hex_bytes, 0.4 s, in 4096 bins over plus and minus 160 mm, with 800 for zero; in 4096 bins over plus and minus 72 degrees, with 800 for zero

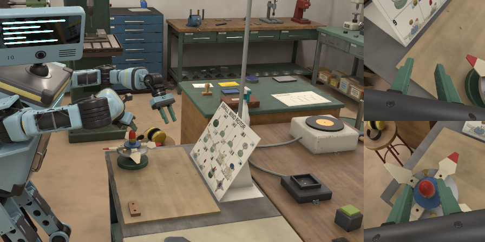R -203 738 1691, 34 73 59, 86 1 -51, 39. L -33 767 1854, 41 77 -48, -76 0 -65, 35. Base. Camera 933, 1 38 92, 100 -3 0

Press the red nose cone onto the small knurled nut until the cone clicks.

79A801487800800800861800800800800800800AE4800800800
